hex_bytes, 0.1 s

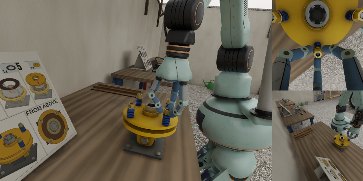R 110 172 429, 1 100 1, 100 -1 0, 24, tips 0 -20 146, 18 10 146, -17 10 146. Base. Camera 1145, 3 28 96, 99 -11 0

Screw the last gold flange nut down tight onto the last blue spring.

800800800800800800DCD8008328007D57E68018287E7801800800800
